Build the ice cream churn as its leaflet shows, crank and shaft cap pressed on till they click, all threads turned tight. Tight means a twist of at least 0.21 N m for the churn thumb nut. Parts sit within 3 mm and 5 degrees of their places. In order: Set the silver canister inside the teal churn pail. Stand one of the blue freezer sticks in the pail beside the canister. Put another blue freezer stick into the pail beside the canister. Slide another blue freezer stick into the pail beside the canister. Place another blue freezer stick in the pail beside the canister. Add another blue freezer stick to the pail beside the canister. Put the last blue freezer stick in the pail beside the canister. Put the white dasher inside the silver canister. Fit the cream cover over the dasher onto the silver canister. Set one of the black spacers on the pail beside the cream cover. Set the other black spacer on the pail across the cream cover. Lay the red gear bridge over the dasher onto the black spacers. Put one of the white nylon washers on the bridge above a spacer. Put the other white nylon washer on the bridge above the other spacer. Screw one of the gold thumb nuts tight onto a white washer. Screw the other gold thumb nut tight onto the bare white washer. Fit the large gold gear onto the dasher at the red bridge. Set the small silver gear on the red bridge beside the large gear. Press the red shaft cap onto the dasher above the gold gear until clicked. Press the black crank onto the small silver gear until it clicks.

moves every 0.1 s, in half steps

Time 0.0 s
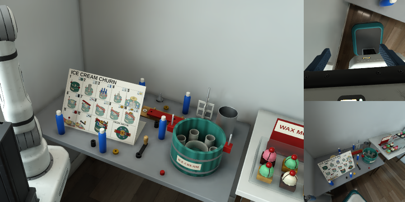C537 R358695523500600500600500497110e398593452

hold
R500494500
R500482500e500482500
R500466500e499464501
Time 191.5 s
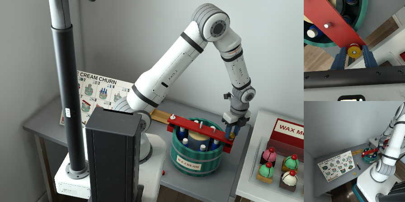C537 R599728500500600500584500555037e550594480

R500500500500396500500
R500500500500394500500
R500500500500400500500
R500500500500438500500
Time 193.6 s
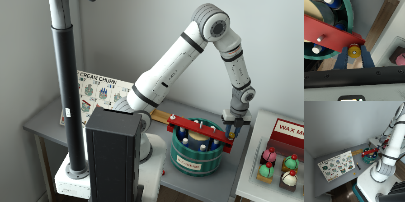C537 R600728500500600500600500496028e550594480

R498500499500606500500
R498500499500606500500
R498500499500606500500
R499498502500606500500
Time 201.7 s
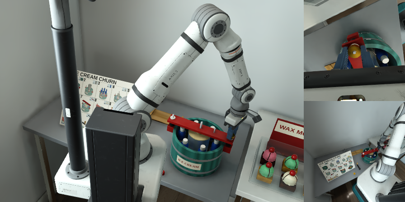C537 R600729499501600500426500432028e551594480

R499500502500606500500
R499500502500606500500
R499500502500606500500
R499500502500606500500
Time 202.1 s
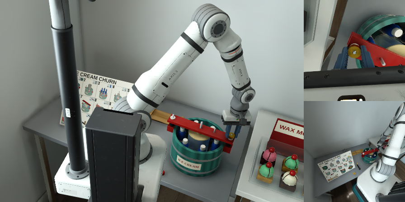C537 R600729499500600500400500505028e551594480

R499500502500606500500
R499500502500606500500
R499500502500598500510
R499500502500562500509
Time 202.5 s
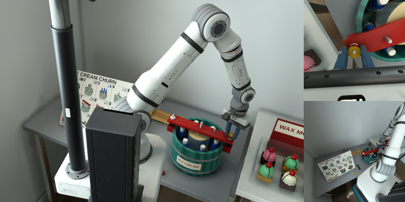C537 R599729499500600500431500572028e551594480

hold
R499500502500504500500
R500500500500492500500
R501498498500456500500
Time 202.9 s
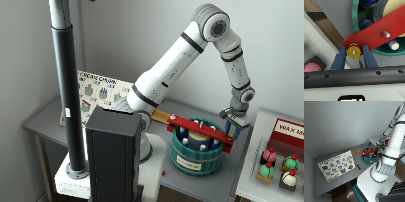C537 R599729500500600500437500578037e551594480

R500498500500418500500
R500500500502398501500
R500500500502394501500
R502500501500394500500
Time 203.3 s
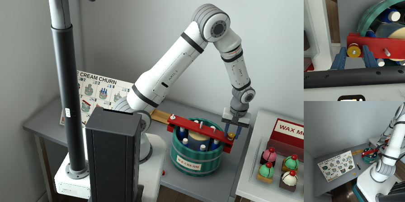C537 R599729500500600500402500521037e551594480

R500500500500394500500
R500500500500394500500
R500500500500394500500
R500498500500394500500
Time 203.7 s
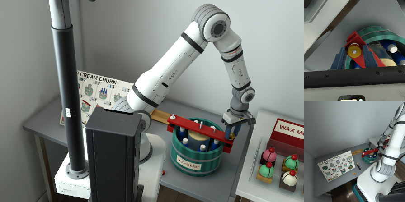C537 R599729500500600500416500445037e551594480

R500498500500394500500
R500500500500394500500
R500500500500394500500
R500500500500394500500
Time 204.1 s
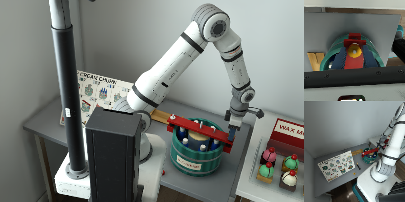C537 R599729500500600500480500402037e550594480

R500500500500394500500
R500500500500396500500
R500500500500396500500
R500500500500394500500
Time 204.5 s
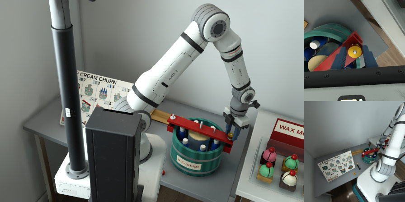C537 R599729500500600500554500416037e550594480

R500500500499394502500
R500500500500394500500
R500500500500394500500
R498498499500394500500
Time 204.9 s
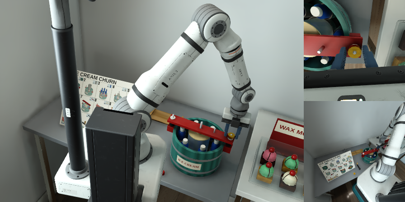C537 R599729500500600500598500479037e551594480

R500498500500394500500
R500500500500394500500
R500500500500394500500
R500500500500394500500
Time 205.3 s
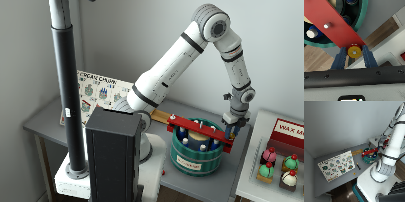C537 R599729500500600500584500555037e551594480

R500500500500394500500
R500500500500394500500
R500500500500402500500
R500500500500438500500
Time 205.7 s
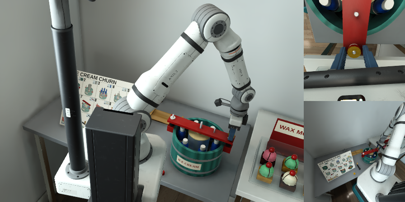C537 R599729500500600500522500597037e551594480

hold
hold
R500500500500500500464
hold
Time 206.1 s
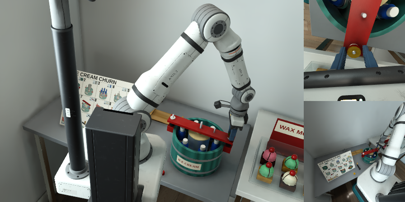C537 R599729500500600500512500599037e551594480

hold
R500498500
hold
hold
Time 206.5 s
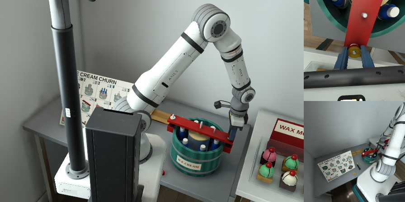C537 R599729500500600500512500599027e551594480

R500498500501546498500
R500498500501592498500
R500498500500610500500
R500498500500612500500
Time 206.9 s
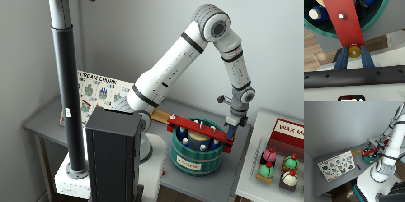C537 R599729500500600500569500572027e551594480

R500498500500612500500
R500498500500612500500
R500498500500612500500
R500498500500612500500
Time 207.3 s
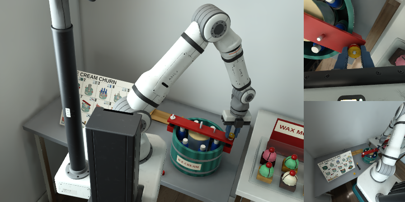C537 R600729500500600500600500498027e551594480

R500498500500612500500
R498498499500612500500
R498498499498612499500
R498498499498612499500
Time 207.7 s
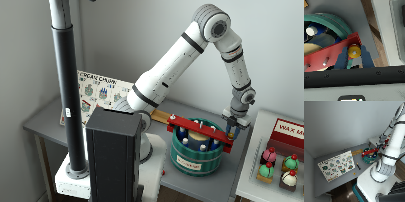C537 R600729500500600500566500425027e551594480

R498498499500612500500
R497498500500612500500
R497498500500612500500
R497498500500612500500
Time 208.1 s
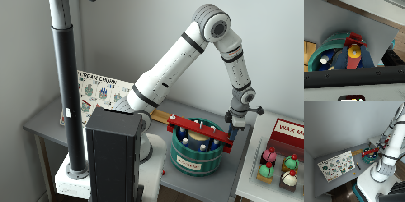C537 R600729500500600500489500401027e551594480

R497498500500612500500
R497498500500612500500
R497498500500612500500
R499498502499608502500
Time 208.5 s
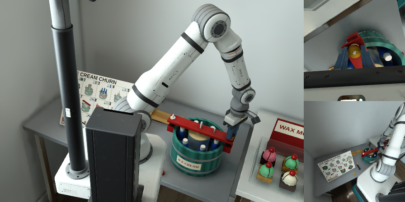C537 R600729499500600500419500441027e551594480

R499498502499588502500
R499498502500566500500
R499498502500554500500
R499498502500550500500
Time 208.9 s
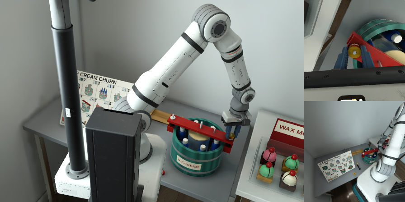C537 R600729499500600500401500485027e551594480

R500500500500500500500
hold
hold
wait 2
R500500500500500500500
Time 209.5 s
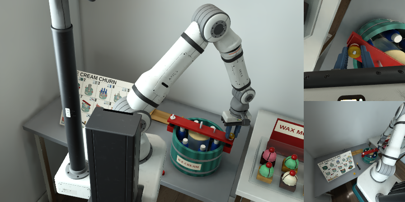C537 R600729499500600500402500481027e551594480

R500500500500510500500
R500500500500518500500
R500500500500516500500
hold
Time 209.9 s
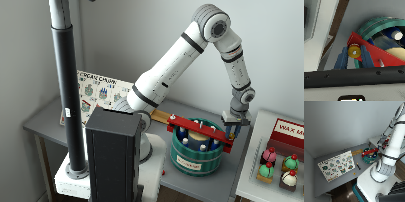C537 R600729499500600500401500489027e551594480

hold
R500500500500504500514
hold
hold
hold
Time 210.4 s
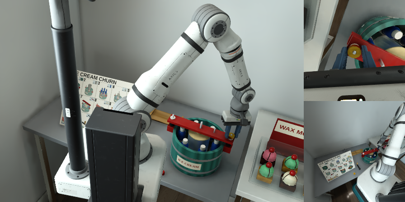C537 R600729499500600500401500490036e551594480

hold
hold
hold
hold
R500476500
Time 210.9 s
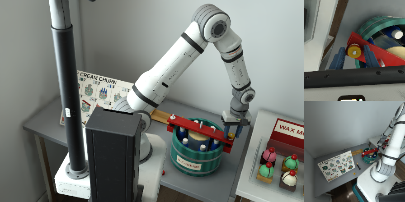C537 R600729499500600500400500491041e551594480

R497452498500500500509
R487436488500496500500
R472438474500488500500
R457460458500480500500
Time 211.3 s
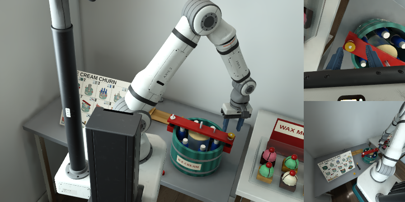C537 R596716496501600500401501485050e542587476

R443486446500472500500
R436504438500468500500
R433508436499466502500
R433510436499468502500
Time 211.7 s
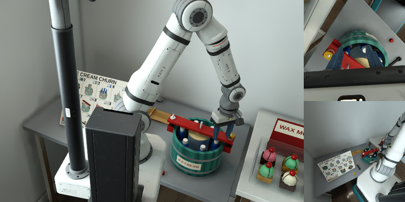C537 R582717482500600500408500462050e533581469

R438510439500470500500
R450508453500476500500
R465504467499482502500
R480502483
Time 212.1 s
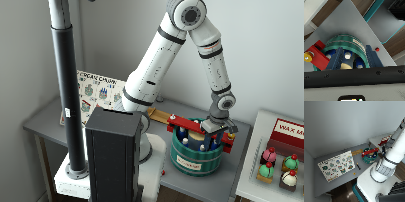C537 R572718473500600500415500447050e528579464

hold
R500500500500500500500
hold
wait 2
B495500500
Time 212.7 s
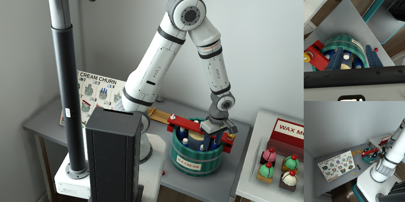C537 R572719473500600500415500447050e528579464

B486500500
B477500500
B468500500
B461500501
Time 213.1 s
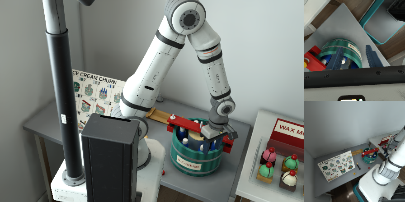C537 R570719464500600500415500447050e526579455

B455500501
B452500501
B450500501
B451500501
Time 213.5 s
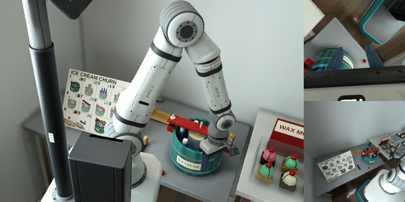C537 R567719444500600500415500447050e522579435

B454500501
B459500502
B465500502
B474500502
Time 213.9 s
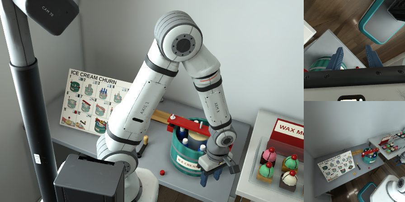C537 R563719426500600500415500447050e519579417

B484500502
hold
B498500506
B500500513
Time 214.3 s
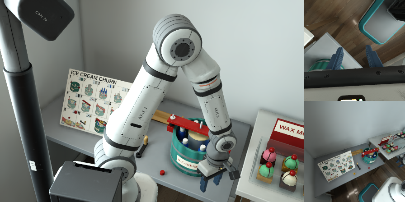C537 R562719423500600500415500447050e518579413

B500500522
B501500531
R499500502 B500500541
B500500551
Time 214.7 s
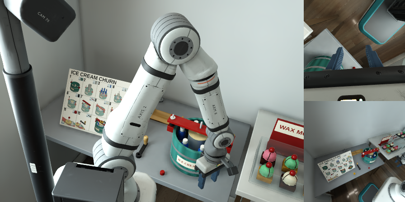C537 R561719427500600500418500443050e517579415

B500500561
B500500571
B500499579
R500500500500498500500 B500499587
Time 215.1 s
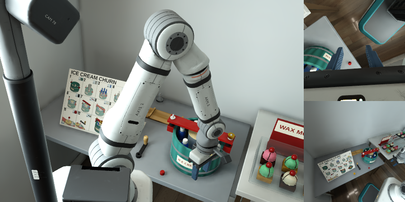C537 R555718437500600500426500432050e514579420

B501500595
R497500503 B500499602
B499497607
B500499611
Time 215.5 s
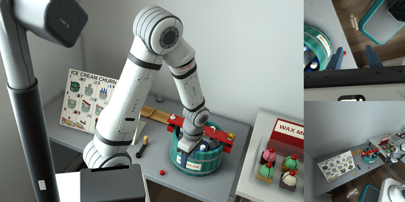C537 R545719451500600500442500418050e507579426

R498500501 B502501615
B499496615
B498496616
B502502609
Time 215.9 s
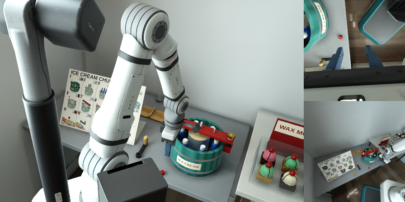C537 R528719466499600500466500406050e497579432

B501499610
B499495607
B502500605
B503502602
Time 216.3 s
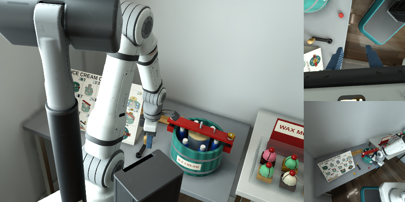C537 R506719476499600500491500400050e485579435

B500496596
B499497594
B501502584
B500500583
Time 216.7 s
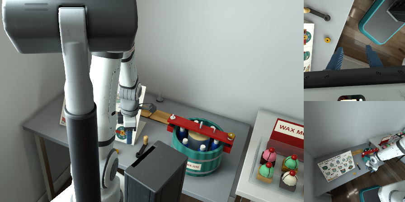C537 R485719479500600500514500401050e475579435

B499497579
B502501571
B503501567
B500498558
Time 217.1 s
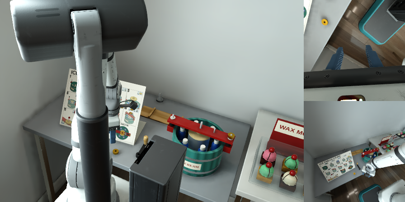C537 R469718478500600500531500405050e468579434

B500499552
R505500502 B501501542
B501500536
B500499528
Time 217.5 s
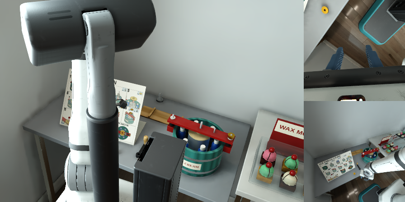C537 R462718477500600500540500408050e465579433

hold
R498500499500502500500 B503500509
R498500499 B507500498
B513499486
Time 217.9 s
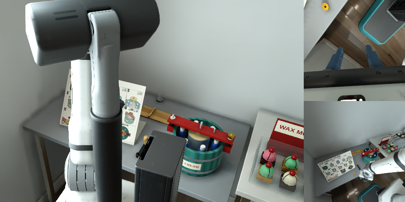C537 R460719478500600500541500409050e463579433

B519499470
B525499457
R500500500 B531499446
B536498435
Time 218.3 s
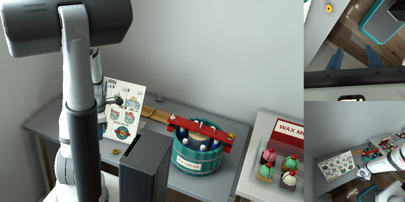C537 R458718483500600500533500405050e457579438

B540498426
R500500500 B544498416
B548497409
R501502502 B550497402
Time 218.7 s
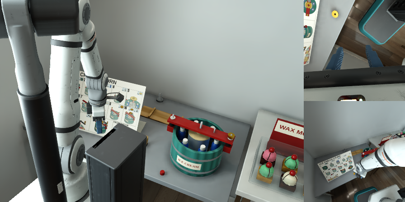C537 R458718494500600500516500401050e449579449

B551496394
B552494386
B553492387
B552493391
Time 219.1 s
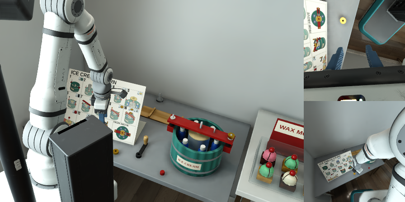C537 R461719505500600500492500400050e442579464

R500498498 B551492391
B553488398
B550488410
B543495425
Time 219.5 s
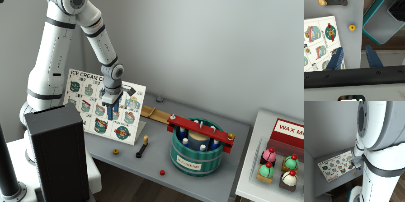C537 R472719515500600499465499406050e441579479

B540492434
R498500501 B537487454
B531490459
B526490464
